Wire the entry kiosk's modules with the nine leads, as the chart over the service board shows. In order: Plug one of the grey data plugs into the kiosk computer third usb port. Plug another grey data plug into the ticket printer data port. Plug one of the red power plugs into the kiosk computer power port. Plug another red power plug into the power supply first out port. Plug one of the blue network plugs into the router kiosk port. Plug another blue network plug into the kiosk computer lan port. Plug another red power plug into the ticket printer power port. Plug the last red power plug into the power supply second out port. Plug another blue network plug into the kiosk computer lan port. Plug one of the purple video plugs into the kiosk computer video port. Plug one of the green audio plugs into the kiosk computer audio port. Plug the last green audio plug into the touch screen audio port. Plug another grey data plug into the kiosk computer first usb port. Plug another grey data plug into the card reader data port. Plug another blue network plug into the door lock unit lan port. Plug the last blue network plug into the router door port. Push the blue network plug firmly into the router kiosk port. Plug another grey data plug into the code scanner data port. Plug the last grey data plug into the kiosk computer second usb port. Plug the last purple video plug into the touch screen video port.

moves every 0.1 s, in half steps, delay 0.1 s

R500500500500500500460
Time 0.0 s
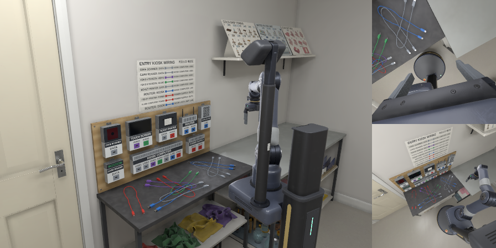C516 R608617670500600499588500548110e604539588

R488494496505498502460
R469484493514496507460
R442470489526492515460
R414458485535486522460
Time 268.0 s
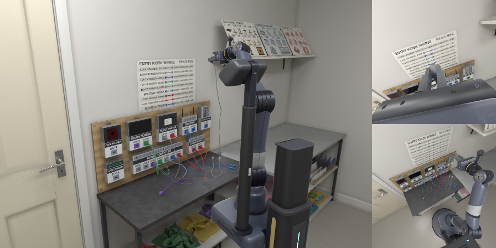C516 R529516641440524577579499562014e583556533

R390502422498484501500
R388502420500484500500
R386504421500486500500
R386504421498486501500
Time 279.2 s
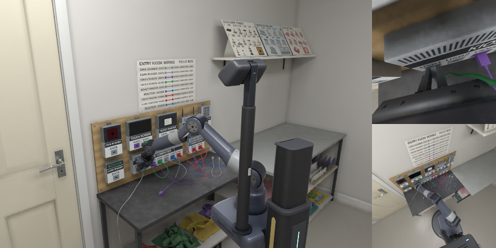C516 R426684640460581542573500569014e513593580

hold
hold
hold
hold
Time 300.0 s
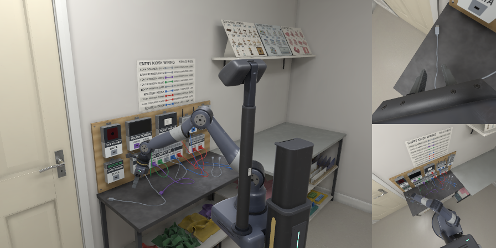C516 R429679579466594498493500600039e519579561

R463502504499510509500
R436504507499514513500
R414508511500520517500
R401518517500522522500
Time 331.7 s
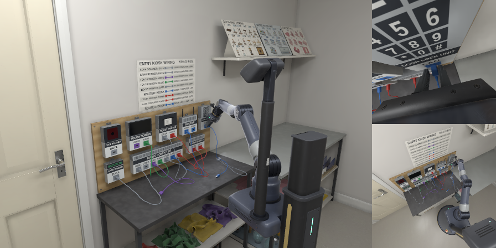C516 R541645747460581543573500569024e585592640

R504498498
hold
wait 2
R515492483500500500506
R533486465500498500500
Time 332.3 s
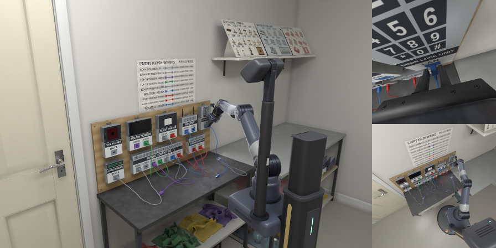C516 R541645747460581542573500569025e586590639

R556478442500496500500
R571480426499492498500
R582486415499486498500
R584494410498478501500
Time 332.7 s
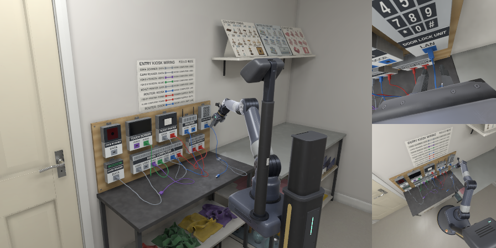C516 R554641734459581541569499572030e594575626

R583498408498474501500
R582502404499472498500
R566516397499464498500
R545530393499456498500
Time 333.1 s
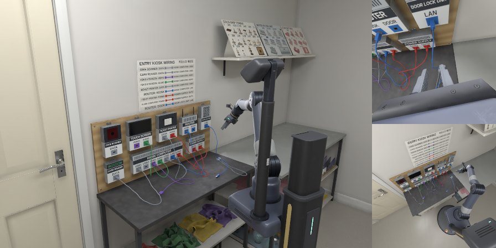C516 R571641713451581532554499584030e603566613

R511546400497448499500
R484558412497444499500
R466566421499442498500
R458568422500442500500
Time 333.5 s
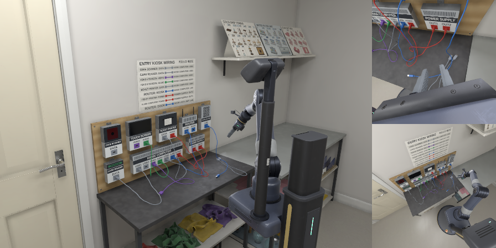C516 R572652693443582511519500598030e604565612

R456568425498444501500
R458568424497444499500
R461566425499444498500
R462566427500444500500
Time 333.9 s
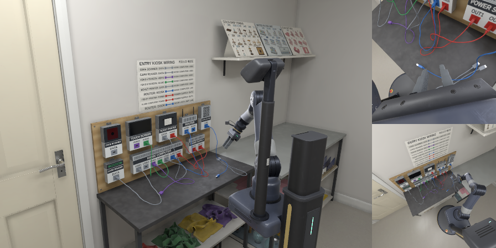C516 R563667676444582486476500597030e600569617

R465570430500444500500
R469572439500444500500
R479578453500446500500
R488580466500450500500
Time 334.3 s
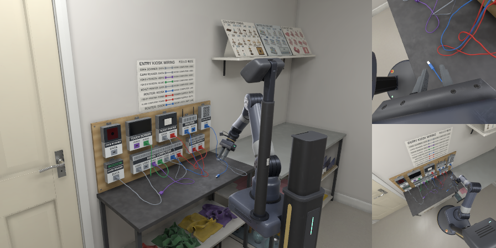C516 R555682663455582464438500579030e592576626

R497568482500460500500
R501548491502472499500
R503524497502486499500
hold
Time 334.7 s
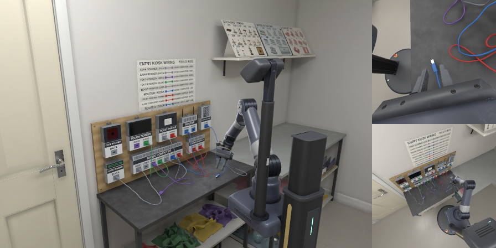C516 R554695659466582454420500559030e587583633

R502498499
hold
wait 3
R498504494493498505497
R493510488487498510500
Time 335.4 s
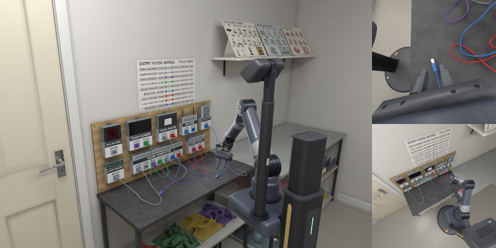C516 R554695659466582453419500559030e587584634

R491526484483498511500
R491538484483496511500
R493536488489496509500
R498524494
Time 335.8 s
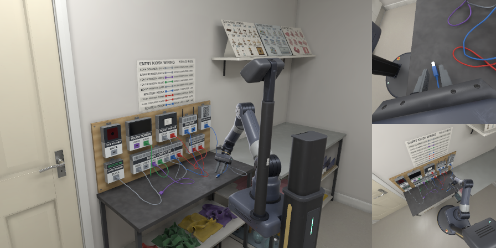C516 R552702656461572443418501557027e587592641

R499512498
hold
hold
R499500498502500499472
